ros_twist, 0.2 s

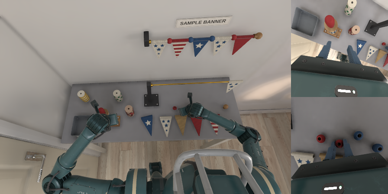R 488 -60 16, 36 11 -93, 29 -96 0, 24. L 364 363 243, 35 7 -94, 19 -98 0, 52. Base. Camera 136 146 990, 42 4 -91, -2 -100 -5

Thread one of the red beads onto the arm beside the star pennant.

right_twist: {linear: {x: -0.026, y: -0.026, z: 0.076}, angular: {x: 0.12, y: 0.03, z: 0.00}}
right_gripper: {position: 0.000}
left_twist: {linear: {x: 0.000, y: 0.000, z: 0.000}, angular: {x: 0.00, y: 0.00, z: 0.00}}
left_gripper: {position: 0.052}
cmd_vel: {linear: {x: 0.000, y: 0.000}, angular: {z: 0.00}}
